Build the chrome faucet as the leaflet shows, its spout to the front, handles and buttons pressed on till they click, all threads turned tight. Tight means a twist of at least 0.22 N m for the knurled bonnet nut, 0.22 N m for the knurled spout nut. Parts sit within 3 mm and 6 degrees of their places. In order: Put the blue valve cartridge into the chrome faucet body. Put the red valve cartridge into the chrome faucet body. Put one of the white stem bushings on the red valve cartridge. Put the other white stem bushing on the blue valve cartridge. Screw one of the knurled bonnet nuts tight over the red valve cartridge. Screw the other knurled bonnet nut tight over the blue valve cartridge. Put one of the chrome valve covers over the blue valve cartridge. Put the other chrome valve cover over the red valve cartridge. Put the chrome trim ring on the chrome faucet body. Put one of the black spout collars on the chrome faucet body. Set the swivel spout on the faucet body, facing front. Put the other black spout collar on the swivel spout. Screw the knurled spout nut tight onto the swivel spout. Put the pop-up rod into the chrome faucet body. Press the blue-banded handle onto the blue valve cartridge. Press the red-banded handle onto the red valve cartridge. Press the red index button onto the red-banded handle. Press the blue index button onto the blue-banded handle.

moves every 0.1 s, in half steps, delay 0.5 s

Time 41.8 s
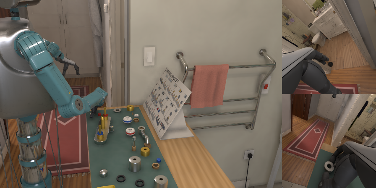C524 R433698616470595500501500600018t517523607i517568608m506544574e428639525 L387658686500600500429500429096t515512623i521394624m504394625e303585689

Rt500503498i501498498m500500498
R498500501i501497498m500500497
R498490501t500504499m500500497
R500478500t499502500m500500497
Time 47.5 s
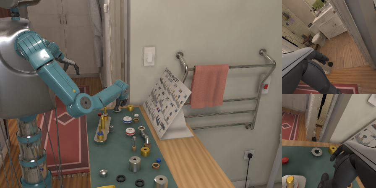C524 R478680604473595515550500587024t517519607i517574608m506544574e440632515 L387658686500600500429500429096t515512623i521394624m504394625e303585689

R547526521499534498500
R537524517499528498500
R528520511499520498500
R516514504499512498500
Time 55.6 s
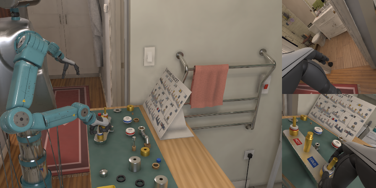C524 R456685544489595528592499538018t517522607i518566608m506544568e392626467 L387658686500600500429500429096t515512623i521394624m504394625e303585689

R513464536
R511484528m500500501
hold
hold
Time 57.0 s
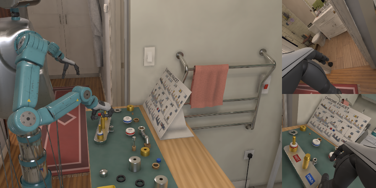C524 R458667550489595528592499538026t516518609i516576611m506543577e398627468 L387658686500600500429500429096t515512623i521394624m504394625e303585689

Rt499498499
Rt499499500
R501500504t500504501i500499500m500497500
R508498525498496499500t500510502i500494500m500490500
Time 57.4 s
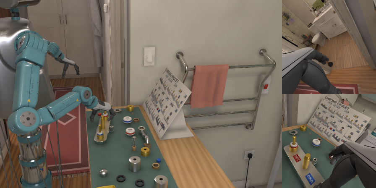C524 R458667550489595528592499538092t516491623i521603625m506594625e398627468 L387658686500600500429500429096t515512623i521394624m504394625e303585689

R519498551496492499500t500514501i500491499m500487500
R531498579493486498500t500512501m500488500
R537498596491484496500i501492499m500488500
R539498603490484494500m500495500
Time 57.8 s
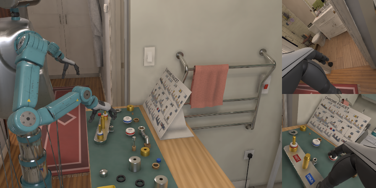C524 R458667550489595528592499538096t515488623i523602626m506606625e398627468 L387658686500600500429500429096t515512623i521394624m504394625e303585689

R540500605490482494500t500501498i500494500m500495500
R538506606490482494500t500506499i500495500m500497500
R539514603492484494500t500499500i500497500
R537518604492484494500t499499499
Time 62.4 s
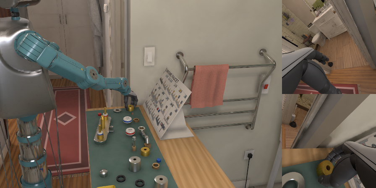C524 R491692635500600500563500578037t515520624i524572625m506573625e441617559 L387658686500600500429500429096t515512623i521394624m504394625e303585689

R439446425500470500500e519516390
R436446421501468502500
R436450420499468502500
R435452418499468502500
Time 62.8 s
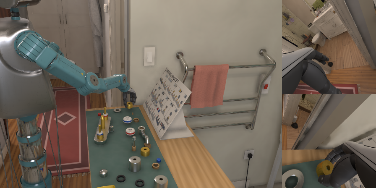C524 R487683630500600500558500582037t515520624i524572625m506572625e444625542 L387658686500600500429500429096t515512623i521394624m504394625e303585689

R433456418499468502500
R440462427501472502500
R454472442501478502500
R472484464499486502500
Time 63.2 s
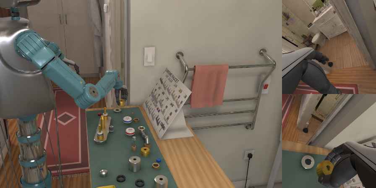C524 R474672615501600501540499592037t515520624i524572625m506572625e447627519 L387658686500600500429500429096t515512623i521394624m504394625e303585689

R488492487
R498498499500498500500
hold
hold
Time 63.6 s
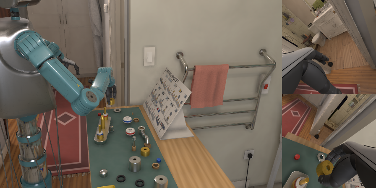C524 R461663599501600501520499598037t515520624i524572625m506572625e447624502 L387658686500600500429500429096t515512623i521394624m504394625e303585689

R492516492
R484534488
R484548488
R492550494
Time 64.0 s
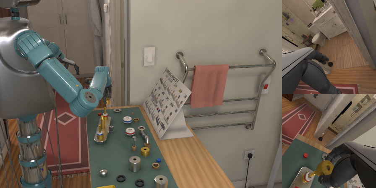C524 R459662595500600500515500599037t515520624i524572625m506572625e448623500 L387658686500600500429500429096t515512623i521394624m504394625e303585689

R498542499
R501530502
R501514502
hold
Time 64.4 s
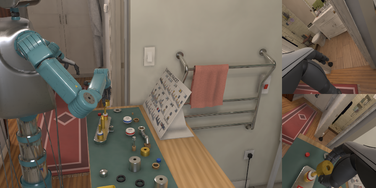C524 R457667594500600500515500599037t515520624i524572625m506572625e445624498 L387658686500600500429500429096t515512623i521394624m504394625e304585689

hold
R500516500
R500532500
R498534501
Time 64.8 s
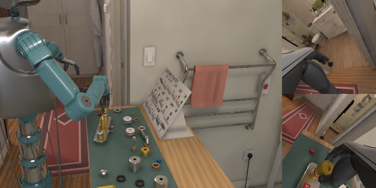C524 R456675593500600500515500599037t515520624i524572625m506572625e443626498 L387658686500600500429500429096t515512623i521394624m504394625e304585689

R498524501
R500512500
hold
hold
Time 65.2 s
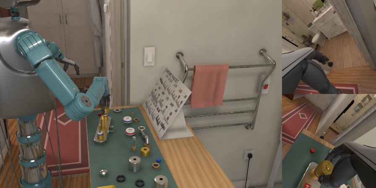C524 R456677593500600500515500599037t515520624i524572625m506572625e442627498 L387658686500600500429500429096t515512623i521394624m504394625e304585689

R500502500500530500500
R500502500500558500500
R499502498500572500500
R499502498500568500500
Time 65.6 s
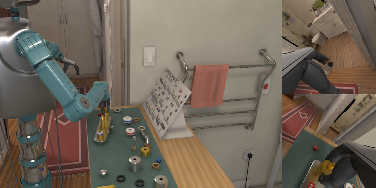C524 R456681594500600500515500599037t515520624i524572625m506573625e441628499 L387658686500600500429500429096t515512623i521394624m504394625e303585689

R501502498500546500500
Rt503515497i499492499m499491498
hold
hold
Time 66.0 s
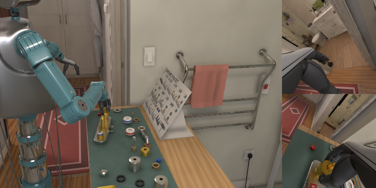C524 R456681594500600500540500592037t515520624i524572625m507573625e433634500 L387658686500600500429500429096t515512623i521394624m504394625e303585689

R500500500t501508499i499496499m500496499
Rt499500500i500500499m501500500
Rt499499500i500501500m501501500
Rt499499500i500501500m500502500
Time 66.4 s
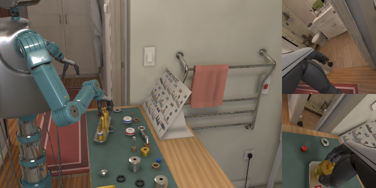C524 R456681594500600500563500578037t515520624i524572625m506573625e428637502 L387658686500600500429500429096t515512623i521394624m504394625e303585689

Rt499498500i500502500m500502500
R500500494t499497500i500503500m500503500
R504498466t500492500i500509500m500508500
R506494436t500488500i500514500m500513500
R510496417t500484500i499517500m500516500
R506496420t500485500i498513499m500514500
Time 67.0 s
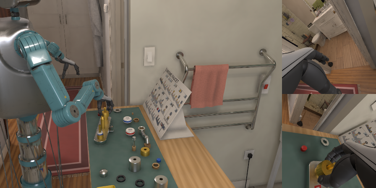C524 R456681594500600500563500578041t516518624i524574625m506575626e428637503 L387658686500600500429500429096t515512623i521394624m504394625e304585689

R493496456i498509499
R476498496i500501500
R466500505i500496501
R457500493
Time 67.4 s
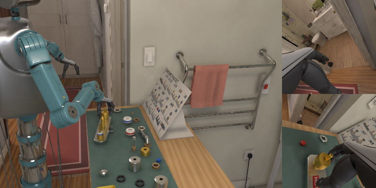C524 R458681583500600500563500578070t515506625i525594625m506588626e428634492 L387658686500600500429500429096t515512623i521394624m504394625e303585689

R447502495i502495501
R439502514i503495501
R441502536i506497501
R459502550i504501500e489526544
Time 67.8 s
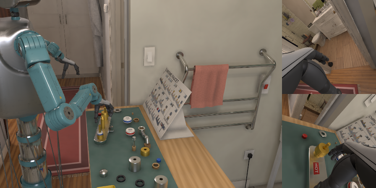C524 R454680578501600500563500578087t515496625i522601625m506596626e426632487 L387658686500600500429500429096t515512623i521394624m504394625e303585689

R479502555i501501500
R501504553i500502500m502510500
R525504541m501512500
R543504524m500512499
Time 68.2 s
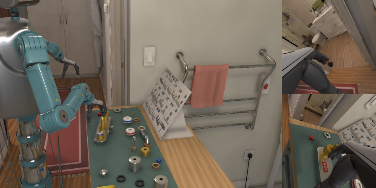C524 R444680579501600500564499577082t515496625i523595626m505593626e420635487 L387658686500600500429500429096t515512623i521394624m504394625e304585689

R554502502m499510499
R560502483m498506499
R553502466m497500500
R540502455i499500499m497496500
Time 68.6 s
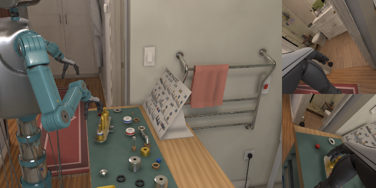C524 R442680589500600500563500578083t515496625i524597626m508593626e420639497 L387658686500600500429500429096t515512623i521394624m504394625e303585689

R524502448i497495500m499495501
R502500450i497491502m500495501
R477500458i499489502m500496501
R458502474i500489502
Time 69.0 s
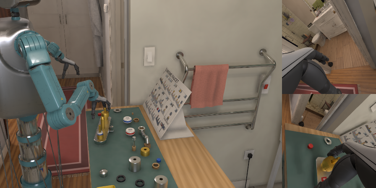C524 R452680588500600501562500578091t515496625i526601625m507604625e425637496 L387658686500600500429500429096t515512623i521394624m504394625e303585689

R445502496m500499500
R440502517i502495501
R449504536
R463502547i502503500
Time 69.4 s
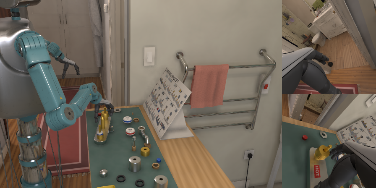C524 R454681578500600500563500577087t515497625i521600625m506598626e425633487 L388658686500600500429500429096t515512623i521394624m504394625e304585689

R481502554i502505500
R503504553m503510500
R529504540m502512500
R545502521m500511499
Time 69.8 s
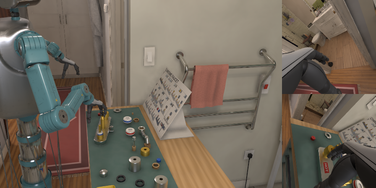C524 R444681579501600500564499577080t515496625i522591626m504591625e419636488 L387658686500600500429500429096t515512623i521394624m504394625e303585689

R553502499m499508499
R559500481e535480485
R553502464m497499500
R539500453m497496501
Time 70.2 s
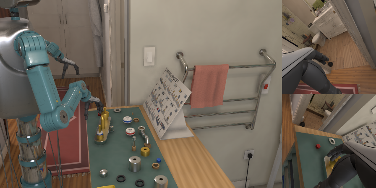C524 R442681589500600500563500578084t515496625i524596626m508595626e419640498 L387658686500600500429500429096t515512623i521394624m504394625e303585689

R521502447i497495501m499495501
R499502449i497491502m500495501
R475504459i498489502m500496500
R457504476i500488502
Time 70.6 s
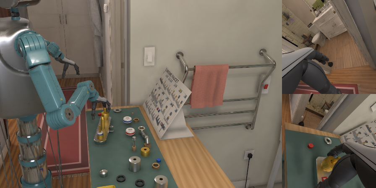C524 R452681588500600501562500578091t515496625i526601625m508603625e425637496 L387658686500600500429500429096t515512623i521394624m504394625e303585689

R446504498i501490501
R441502519
R449502536
R463502549i502504500
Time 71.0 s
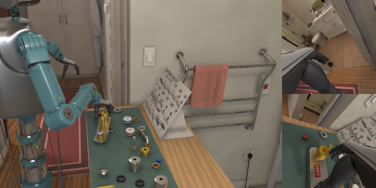C524 R454681578501600501563499577088t515497625i521601625m506598626e424633487 L388658686500600500429500429096t515512623i521394624m504394625e304585689

R485504553i502505500m502507500
R498504556i501505500m503512500
R494506549m503518501
R492504533m503518500
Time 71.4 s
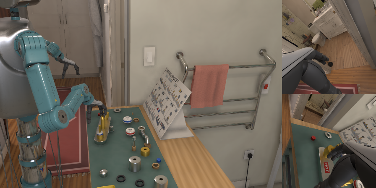C524 R443681580501600500564499577079t515496625i522591626m504591625e418636488 L387658686500600500429500429096t515512623i521394624m504394625e304585689

R489502515m501505500
Rm500497500
R498500501
Rm499496500
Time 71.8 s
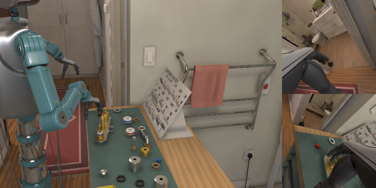C524 R441681590501600501563499577085t515496625i524597626m506595625e417640498 L387658686500600500429500429096t515512623i521394624m504394625e303585689

hold
R519502501t500505500i500496500m500495500
R549504504t500511500i500490500m500490500
R572506508t500511500i500489500m500488500
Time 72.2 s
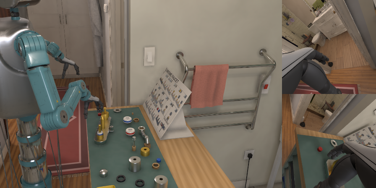C524 R439682591500600500563500578086t515496625i524597626m507598625e416641500 L387658686500600500429500429096t515512623i521394624m504394625e303585689

R581508510t500510500i500490500m500489500
R569508505499478498500t500499500i500502500m498500500
R535506501500436500500t500506500i500498500m499496499
R510502499500406500500t500513499i500494500m499493499
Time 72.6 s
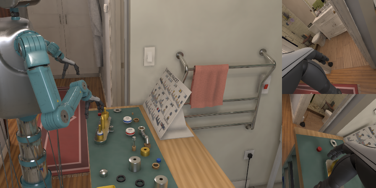C524 R444682592500600500563500578076t515501625i524592626m507593625e419641501 L387658686500600500429500429096t515512623i521394624m504394625e303585689

R501500498500396500500t500500499i500500499m500498500
R499498498501394502500t500499500i500498500m500499501
R500498500501392502500i500499500
R500498500501392502500m500499500
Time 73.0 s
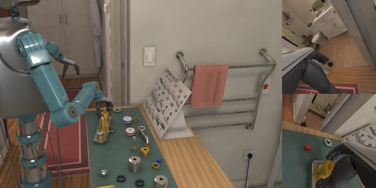C524 R456684594500600500545500589063t515508625i524587626m506586625e431635501 L387658686500600500429500429096t515512623i521394624m504394625e304585689

R498500501501392502500
R497500503501392502500
R497498503500392500500
R498498501500414500500
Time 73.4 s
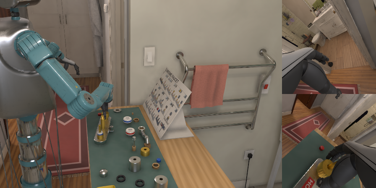C524 R456684593501600499472501596055t515512624i524583626m506582626e449623503 L387658686500600500429500429096t515512623i521394624m504394625e304585689

R500498500500456500500
hold
hold
hold
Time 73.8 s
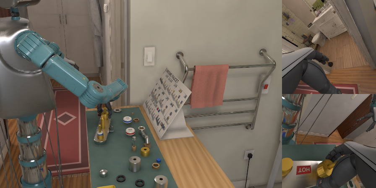C524 R456683593500600500413500550054t515512625i524581626m506581625e455619521 L387658686500600500429500429096t515512623i521394624m504394625e304585689

Rt500503500i500497500m500497500
Rt500505500i500495500m500495500
Ri500495500m500495500
Rt500505500i500495500m500495500
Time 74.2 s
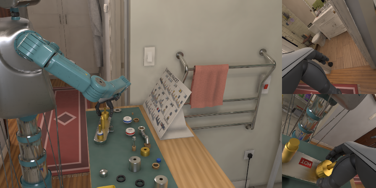C524 R456683593500600500405500532054t515512625i524581626m506581625e455617526 L387658686500600500429500429096t515512623i521394624m504394625e304585689

Rt500504500i500494500m500495500
Rt500504500i500494500m500495500
Rt500505500i500497500m500499500
Rt500503499i500498499m500499499
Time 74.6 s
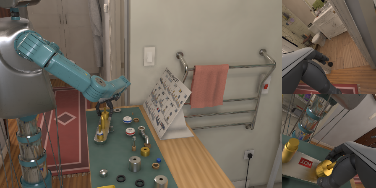C524 R456683593500600500405500532046t515516625i524577626m506577625e455617526 L387658686500600500429500429096t515512623i521394624m504394625e304585689

Rt500507499i500497499m500497499
Rt500511498i499494499m500495499
R500500500500506500500t500510498m500495499
R500500500500540500500t500511498i499493499m500494499
R500502500500578500500
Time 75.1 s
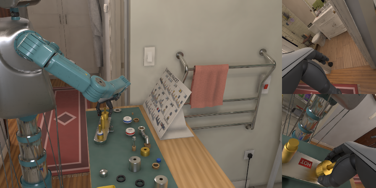C524 R456683593500600500405500532039t516519624i524573625m506574625e455617526 L387658686500600500429500429096t515512623i521394624m504394625e303585689

R499502498500598500500t502510499
R499500498500602500500t506510499
R500500500500602500500
R502500499500602500500t508510498
R502500499502604501500
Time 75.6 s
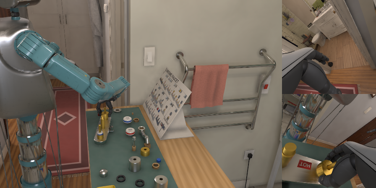C524 R456683594501600500418500557037t512520624i524572626m506573625e454619519 L387658686500600500429500429096t515512623i521394624m504394625e304585689

R499500498502604499500e434550469
R500500500500604500500
R504500499500598500500t504510499m499492498
R508500498499564498500
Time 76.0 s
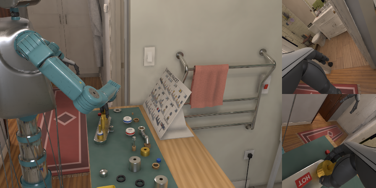C524 R456683594501600499476501597037t513520624i524572626m507573626e449622503 L387658686500600500429500429096t515512623i521394624m504394625e303585689

R507502496499528496500
hold
hold
hold
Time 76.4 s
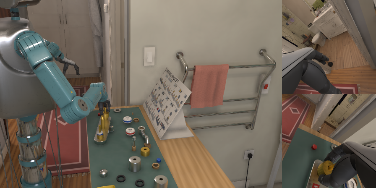C524 R455683594499600500545500589036t516521624i524571625m507574626e434634500 L387658686500600500429500429096t515512623i521394624m504394625e303585689

R505502497t500505500i499498500m500496499
R505500497t499500500i500499500m501500500
Rt500499500i500501500m500501500
Rt500499500i500501500m500502500
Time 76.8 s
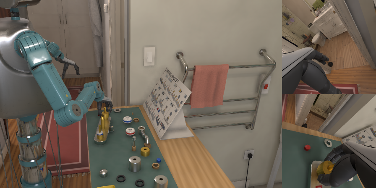C524 R456683594500600501555499583037t518520624i524571625m506574626e431636501 L387658686500600500429500429096t515512623i521394624m504394625e303585689

Rt500498500i500502500m499502500
R501502498500494500500t500497500i500502500m500503500
R500502500500472500500t499492499i499509499m500507499
R500500500500450500500t498495499i499509499m500505499
R500500500500438500500t498497500i499506500
R500500500501438502500i500501500
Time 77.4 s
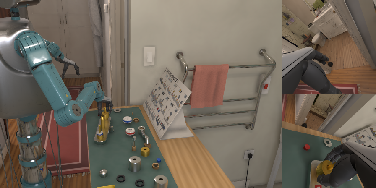C524 R456683594500600500556500583041t518519625i525573626m507575626e431636501 L387658686500600500429500429096t515512623i521394624m504394625e304585689

R500500500501460502500
Ri500499500
hold
R500498500500500500500
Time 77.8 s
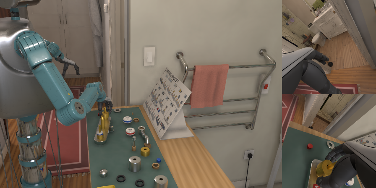C524 R456683593501600500534500594054t517512624i524582625m506581625e439630499 L387658686500600500429500429096t515512623i521394624m504394625e303585689

hold
Rt499505500i500495500m500495500
hold
Ri500495500m500495500
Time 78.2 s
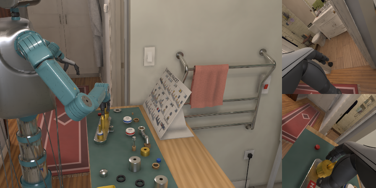C524 R456683593500600500511500599054t516512625i524582625m506581625e443627499 L387658686500600500429500429096t515512623i521394624m504394625e303585689

Rt500504500i500495500m500495500
Rt500504500i500495500m500495500
Rt500504500i500495500m500495500
Rt500505500i500499500m501500500
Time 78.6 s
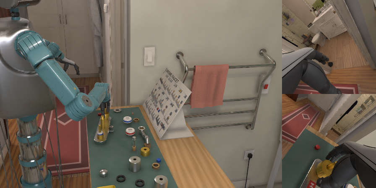C524 R456683593500600500511500599050t515514625i524579625m506579625e443626499 L387658686500600500429500429096t515512623i521394624m504394625e303585689

Rt500503499i500499499m500499499
Rt501507499i500497500m500497499
Rt501510498i499494499m500494498
R500500500500514500500
